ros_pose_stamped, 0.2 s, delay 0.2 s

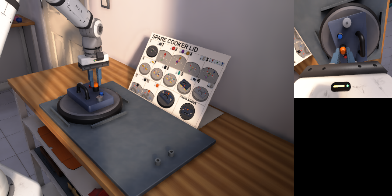R 613 70 116, 1 1 -100, -86 50 0, 21. Base. Camera -113 -517 557, 79 38 -48, 45 -89 3
pose: {position: {x: 0.6135, y: 0.0703, z: 0.1165}, orientation: {x: -0.498, y: 0.867, z: 0.001, w: 0.006}}
gripper: {position: 0.0207}
base: {forward: 0.0000, left: 0.0000, turn_left: 0.000}

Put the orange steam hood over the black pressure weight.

pose: {position: {x: 0.6125, y: 0.0695, z: 0.1082}, orientation: {x: -0.498, y: 0.867, z: 0.003, w: 0.002}}
gripper: {position: 0.0000}
base: {forward: 0.0001, left: 0.0000, turn_left: 0.000}
